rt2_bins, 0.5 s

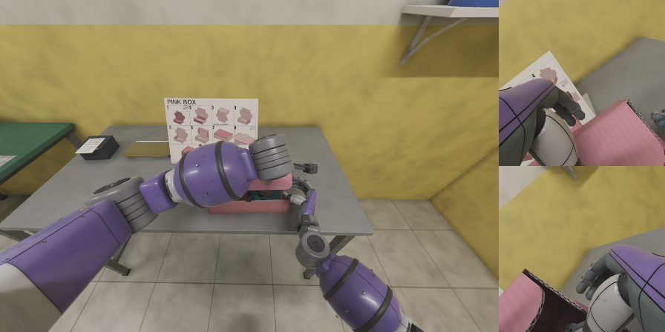R 507 -139 124, 83 53 -13, 54 -84 0, 41, tips 15 19 124, 21 75 125, 4 75 125, -13 76 122. L 498 -57 208, 18 0 -98, -98 2 -18, 70, tips 15 -4 124, 21 -89 126, 4 -89 126, -13 -90 122. Base. Head 0 45. Camera 138 0 580, 71 0 -71, 0 -100 0

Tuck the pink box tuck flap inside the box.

0 94 115 132 114 130 138 72 128 117 128 128 139 128 128 139 128 128 139 128 128 128 128 128 128 128 69 128 128 128 128 128 128 128 128 128 128 128 128 128 128 128 128 128
